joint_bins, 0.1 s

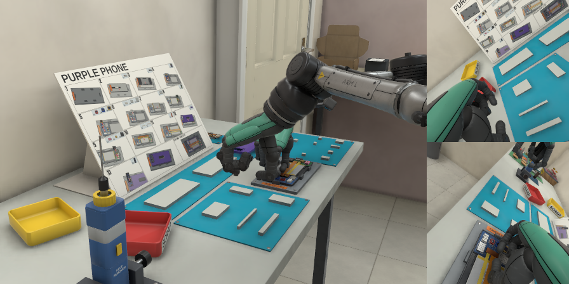R joints 80 20 -81 69 101 -60 -46, 545 36 862, -4 1 -100, 7 100 1, 5, tips 17 31 106, 18 59 107, 7 44 68, -10 41 61, -21 40 55. L joints 98 78 -92 119 61 -65 53, 507 301 960, 0 0 -100, -100 -9 0, 17, tips 17 -24 107, 17 -69 108, 7 -43 74, -10 -41 66, -21 -39 60. Torso joints 242. Base. Camera 216 945 1263, 46 -83 -31, -87 -49 1

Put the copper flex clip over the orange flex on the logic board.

129 128 128 128 128 127 128 30 128 125 128 127 134 128 128 128 130 128 128 130 128 128 128 128 128 128 128 128 128 128 46 128 128 128 128 128 128 128 128 128 128 128 128 128 128 128 128 128 128 128
